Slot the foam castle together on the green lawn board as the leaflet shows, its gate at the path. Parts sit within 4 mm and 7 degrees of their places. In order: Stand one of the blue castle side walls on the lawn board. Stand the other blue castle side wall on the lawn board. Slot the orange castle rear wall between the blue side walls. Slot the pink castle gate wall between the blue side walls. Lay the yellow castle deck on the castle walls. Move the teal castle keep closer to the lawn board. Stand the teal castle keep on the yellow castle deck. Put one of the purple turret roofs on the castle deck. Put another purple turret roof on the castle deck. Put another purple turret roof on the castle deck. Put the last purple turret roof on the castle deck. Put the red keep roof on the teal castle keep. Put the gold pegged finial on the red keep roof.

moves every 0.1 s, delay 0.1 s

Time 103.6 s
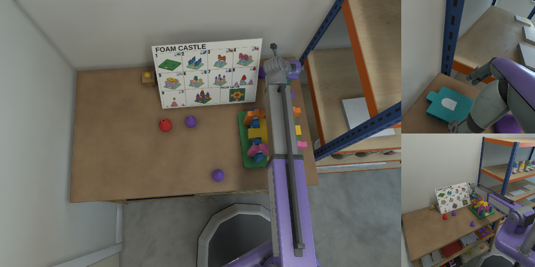C574 R594779403498593537600500506078t515501622i524593622m506594623r491531579l482532570e567730354

hold
R500508499
R500518499
R500522499
R500520500
R500517499
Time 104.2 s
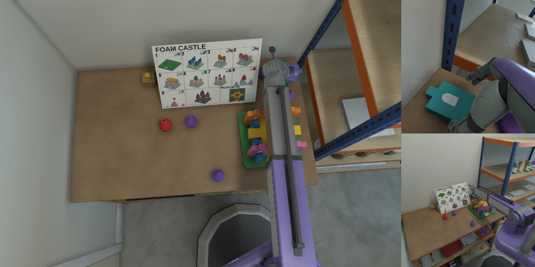C574 R594787403498593537600500506078t515501622i524593622m506594623r491531579l482532570e567738354

R500513499
R500508499
R500505499
hold
R500500499
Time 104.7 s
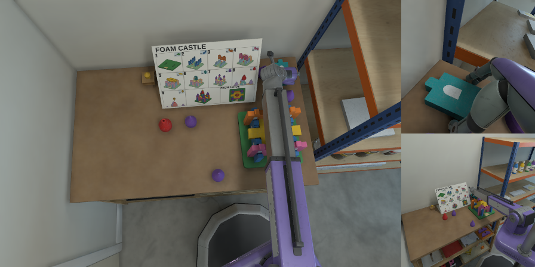C574 R594793403498593537600500506078t515501622i524593622m506594623r491531579l482532570e567742354

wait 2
Rt500503500i500497501m500497500
Rt500507500i500493501m500493500
Rt500510500i500490501m500490500
Rt500509500i500496500m500494500
Rt500503500i500498500m500499500r500500498l501500500
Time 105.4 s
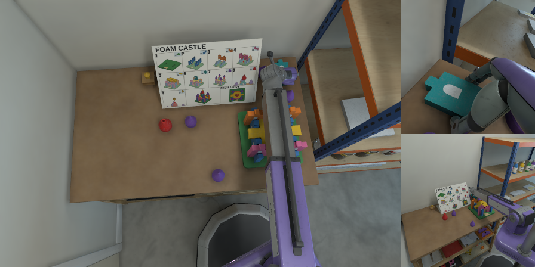C574 R594793403498593537600500506062t515509622i524586623m506586623r491531579l482532570e567742354

Rt500507500i500497501m500498500r500499496l501500497
Rt500510499i499493500m500496499l502499496
Ri499493500m500495499r500499496
R500494500t501511499i499491500m500493499r500499496l502499496
R500483500t501512499i500491500m500493499r500499496l501499496
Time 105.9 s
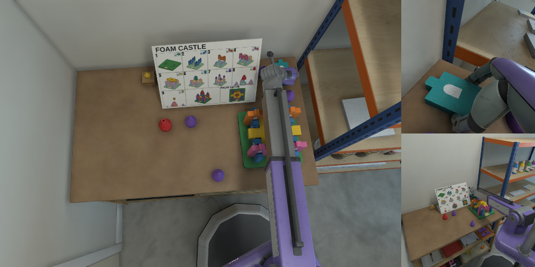C574 R594792403498593537600500506059t515510622i523585623m506585623r491530575l483531566e567741354

R500471499m500493499r500499496
R500463499t501513498r500499496l501499496
R500457498r500499496
R499450498
R496447496m500494500r500499496l500501498
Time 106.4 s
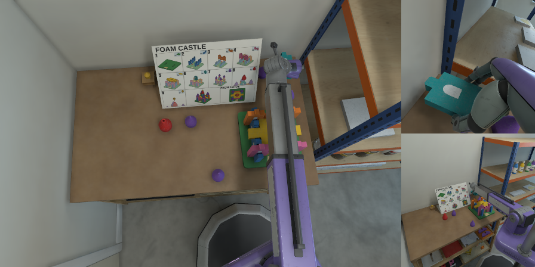C574 R594771402498593537600500506058t515511622i524584623m506584622r492529570l484529560e566724353

R493446493
R488449489t501512499i499492500r500500496
R482451485r500500496l500501499
R476456480
R471462474
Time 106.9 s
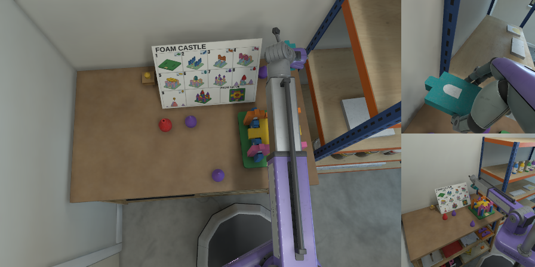C574 R586744396498593537600500506059t515511622i524584623m506584623r492528566l483531557e559700346

R468470471
R464476468
R461482466r500501498l501500500
R460487465
R460491465
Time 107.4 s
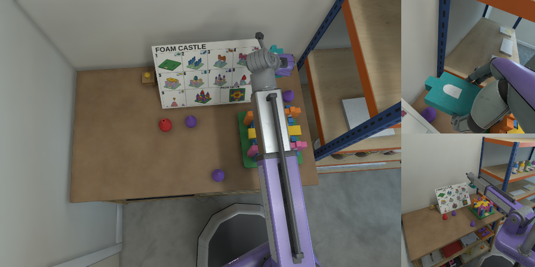C574 R566732379498593538600500506059t515510622i524584623m506584623r492529565l483531557e543690330

R459496464
R459500464
R459504464
R460508465
R460512465
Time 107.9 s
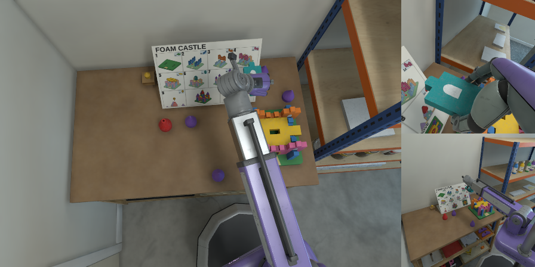C574 R543733360498592538600500506059t515510622i524584623m506584623r492529564l483531556e524691312

R462518466
R463524468
R467530471
R470536474
R476541479
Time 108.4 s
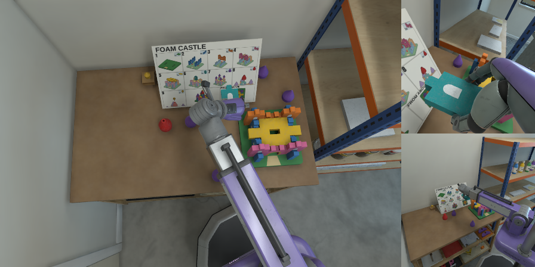C574 R524747344498592538600499506059t515510622i524584623m506584623r492529564l483531556e509703297

R482547483
R488550488
R493551493
R497549496
R499543497
